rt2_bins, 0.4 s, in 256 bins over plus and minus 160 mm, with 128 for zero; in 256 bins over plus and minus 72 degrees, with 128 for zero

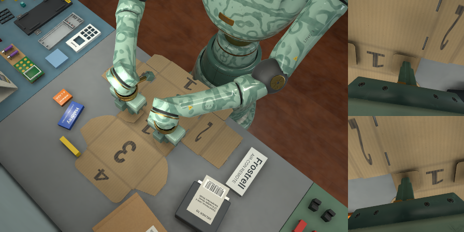R 547 -70 20, 1 0 -100, -3 100 0, 0. L 547 87 20, 0 0 -100, -2 100 0, 0. Base. Camera 791 317 935, -32 -26 -91, -65 76 1

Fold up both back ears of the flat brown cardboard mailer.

0 128 126 137 128 128 128 254 128 131 138 128 128 128 255 128 128 128
